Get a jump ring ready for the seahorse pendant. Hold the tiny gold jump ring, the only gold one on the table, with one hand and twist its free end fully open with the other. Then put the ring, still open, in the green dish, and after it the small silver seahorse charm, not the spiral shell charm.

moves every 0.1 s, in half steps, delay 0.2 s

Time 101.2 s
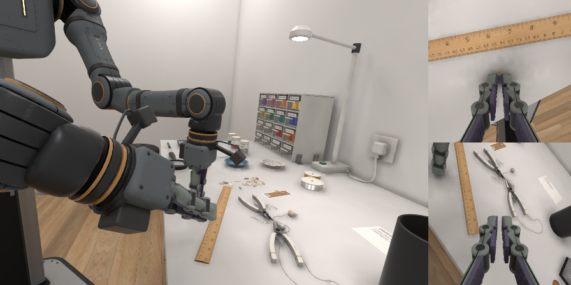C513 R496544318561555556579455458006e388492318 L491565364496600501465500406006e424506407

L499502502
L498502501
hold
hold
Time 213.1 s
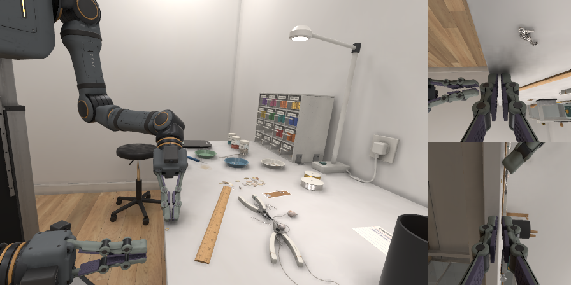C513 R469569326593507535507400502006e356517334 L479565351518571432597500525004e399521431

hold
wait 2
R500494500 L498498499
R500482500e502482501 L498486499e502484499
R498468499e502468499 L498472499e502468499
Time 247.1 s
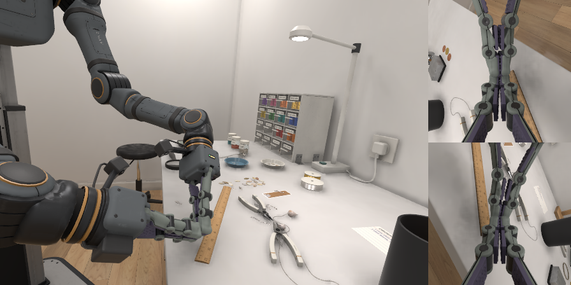C513 R491557325575544549561425474000e381492323 L496558332513564424436564542000e419503415

R498496501467480478500
R496496501467480478500
R496496501467480478500
R496496501465480478500
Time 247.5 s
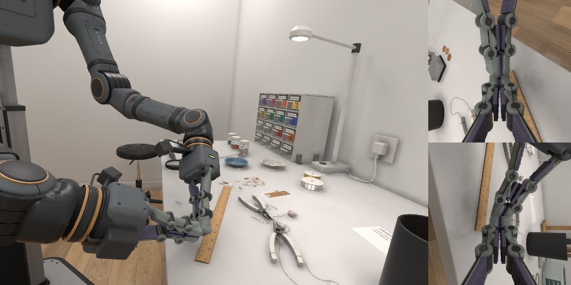C513 R491557325575544549551414499000e381492323 L496558332513564424436564542000e419503415

R496496501467480478500
R498496501470482479500
R498496501476486483500
R496496501484492489500
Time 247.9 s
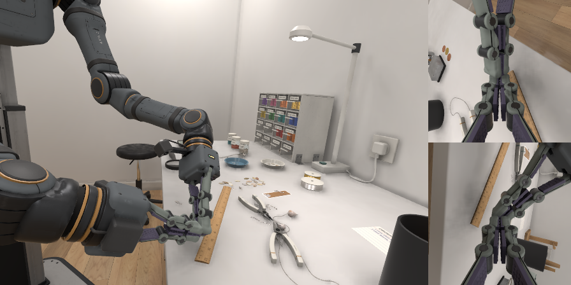C513 R491556325575544549537410524000e381492323 L496558332513564424436564542000e419503415

R496496501491496495500
hold
hold
hold
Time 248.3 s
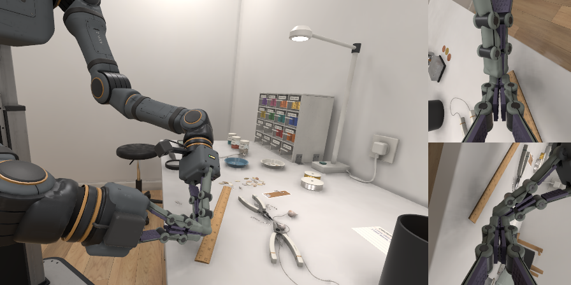C513 R491556325576543549527411537000e381493323 L496558331513564424436564542000e419503415

hold
hold
hold
hold
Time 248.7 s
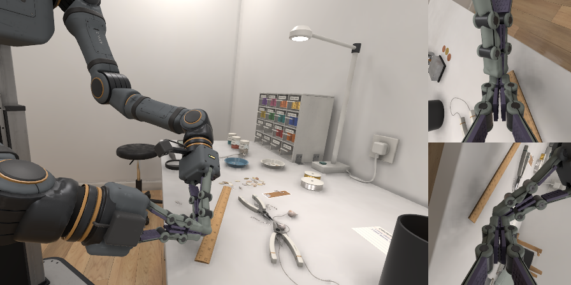C513 R491556325576543549527411537000e381492323 L496558331513564424436564542000e419503415

hold
hold
hold
R497498503
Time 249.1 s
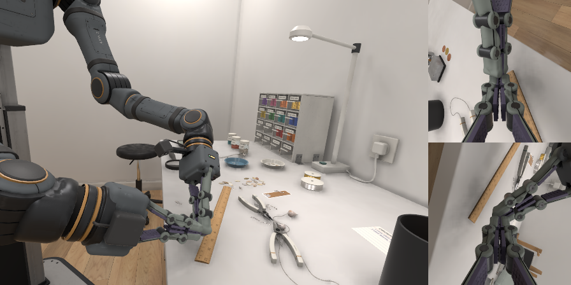C513 R491556325576543549527411537000e381492323 L496558332513564424436564542000e419503415

R497498503501500502514 L496496499498500499500
hold
hold
R497496503500502500500
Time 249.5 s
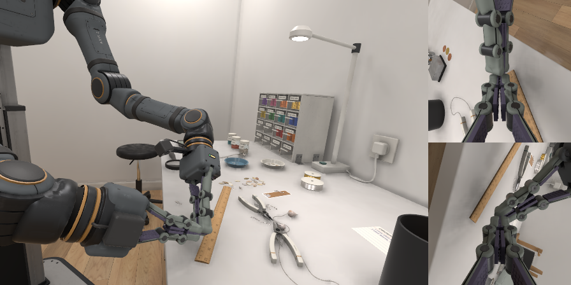C513 R491556325575544549527411537000e381492323 L496558332513563424436564542000e419503415

R499494504
hold
hold
hold
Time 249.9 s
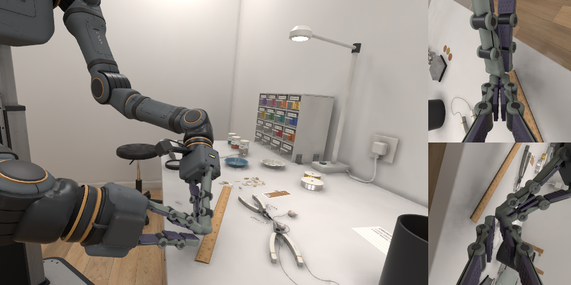C513 R491557325575544549528411537013e381493324 L496558332514563424436564542000e419503415

R495494503
R494492500
R492492500
R490490497
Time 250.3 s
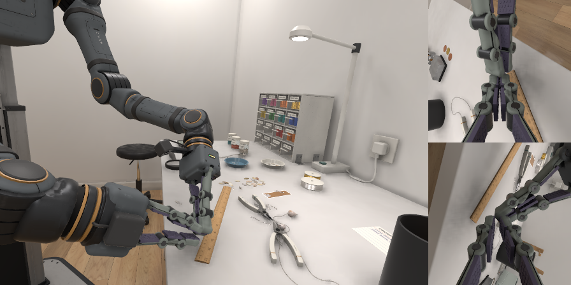C513 R491556325575544549528411537013e381493324 L496558331514563424436564542000e419503415

R489490495
R487492494
R487492494
R488492497
